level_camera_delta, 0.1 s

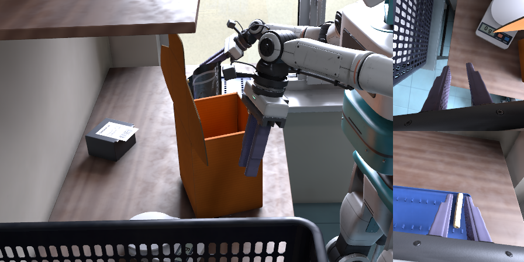R -36 977 1970, -82 58 6, 7 0 100, 23. L 63 713 973, -25 96 -15, -25 9 96, 30. Base. Camera 1045, -3 54 84, 100 6 0

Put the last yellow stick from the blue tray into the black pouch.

R500502503500501500500 L500500500
